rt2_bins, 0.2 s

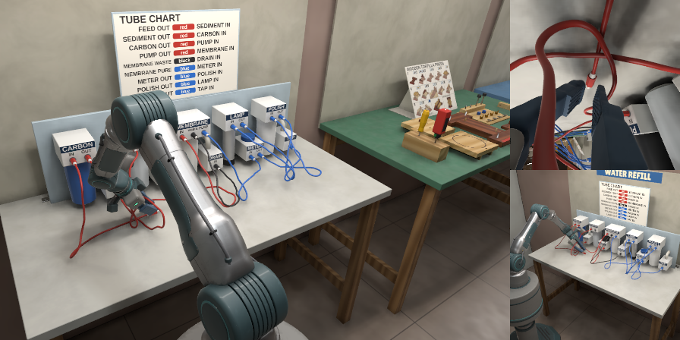R 695 80 43, 38 -50 -78, 93 24 29, 17. Base. Camera -420 190 796, 80 -35 -49, -37 -93 6

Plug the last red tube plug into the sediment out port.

0 130 126 120 128 128 128 207 128 128 128
